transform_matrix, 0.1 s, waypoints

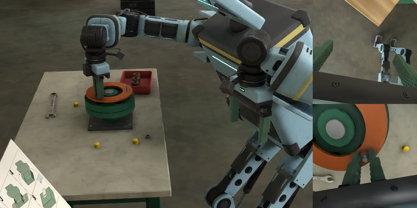R 550 -207 136, 0 0 -100, -6 100 0, 16. L 362 393 250, 0 0 -100, 0 -100 0, 110. Base. Camera 993 1224 817, -38 -82 -44, -90 43 -2
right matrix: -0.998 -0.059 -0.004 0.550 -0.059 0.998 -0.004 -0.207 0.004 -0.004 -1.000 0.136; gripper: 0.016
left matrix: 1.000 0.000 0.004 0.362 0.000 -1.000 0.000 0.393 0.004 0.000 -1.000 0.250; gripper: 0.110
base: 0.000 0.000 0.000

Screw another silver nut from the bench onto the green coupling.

right matrix: -0.909 0.416 0.004 0.551 0.416 0.909 -0.002 -0.207 -0.004 0.000 -1.000 0.136; gripper: 0.008
left matrix: 1.000 0.000 0.001 0.361 0.000 -1.000 0.000 0.393 0.001 0.000 -1.000 0.250
